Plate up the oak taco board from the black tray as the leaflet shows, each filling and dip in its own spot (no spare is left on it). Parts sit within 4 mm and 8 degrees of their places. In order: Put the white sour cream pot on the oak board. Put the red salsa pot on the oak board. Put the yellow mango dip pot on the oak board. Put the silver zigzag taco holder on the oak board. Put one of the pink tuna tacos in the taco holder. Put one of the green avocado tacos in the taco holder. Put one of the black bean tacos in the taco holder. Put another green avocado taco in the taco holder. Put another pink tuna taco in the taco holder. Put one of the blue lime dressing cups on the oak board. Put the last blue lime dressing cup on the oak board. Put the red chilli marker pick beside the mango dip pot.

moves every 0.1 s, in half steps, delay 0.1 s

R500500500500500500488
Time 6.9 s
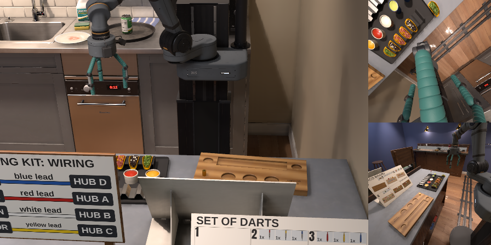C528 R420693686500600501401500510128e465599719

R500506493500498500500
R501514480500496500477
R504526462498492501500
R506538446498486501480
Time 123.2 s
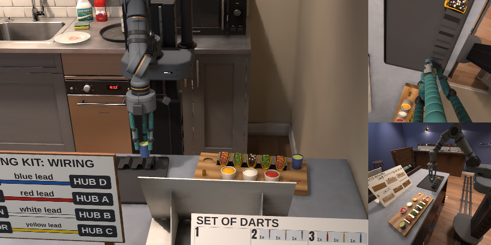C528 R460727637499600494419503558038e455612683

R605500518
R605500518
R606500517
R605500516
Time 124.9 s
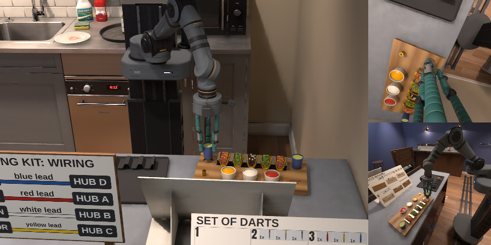C528 R514737645500600494419503558038e494620685

R500520500
R500512500
hold
hold
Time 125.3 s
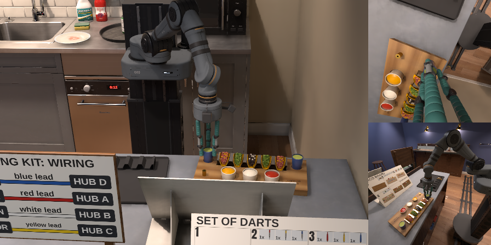C528 R514741645499600494419503558038e495622683

hold
R500500500500500500514
hold
hold
hold
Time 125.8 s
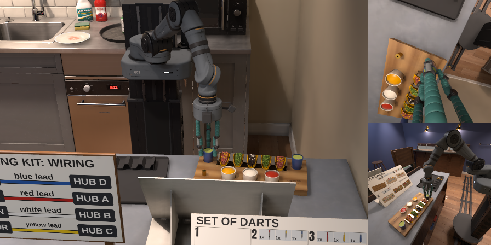C528 R514741645500600494419503558046e495622683

hold
hold
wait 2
R500484500
R494466499500500500484
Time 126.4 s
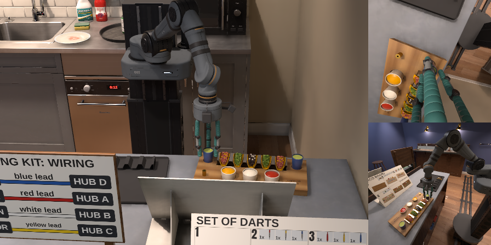C528 R514741645500600494419503558052e495622683

R470456491
R441458483498500501500
R417468475496500500500
R403482472
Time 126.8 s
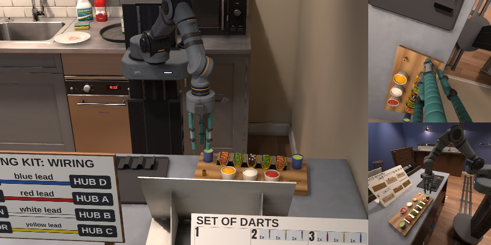C528 R506732643499600492418504558037e489617686

R397490469498500501500
R396494467496500500500
R397496469496500500500
R397496469496500500500
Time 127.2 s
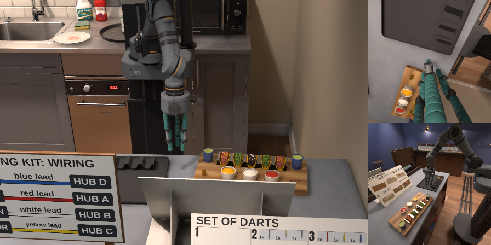C528 R483730636499599489418506558036e475614684

R397496469497500502500
R397496469497500502500
R397494469496500500500
R398494471496502500500
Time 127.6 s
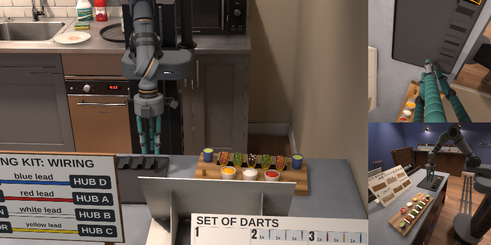C528 R460729630499599487418507557036e460614681

R397494469496502500500
R397496469496500500500
R397496469494500502500
R397496469494500502500
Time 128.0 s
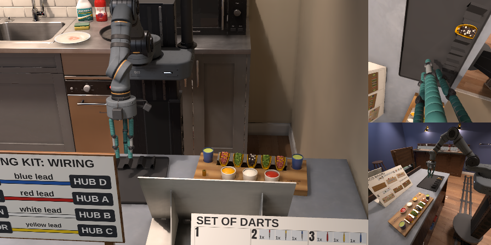C528 R438728623499599484419508557036e445615679

R397494469496500500500
R398494468496500500500
R398496468494500502500
R398496468494500502500
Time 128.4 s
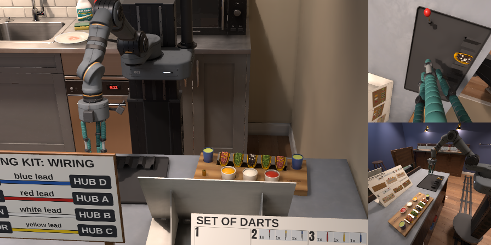C528 R415727617498598481418510557036e430619678

R397494469
R397496469496500500500
R406500472496500500500
R420504475496500500500
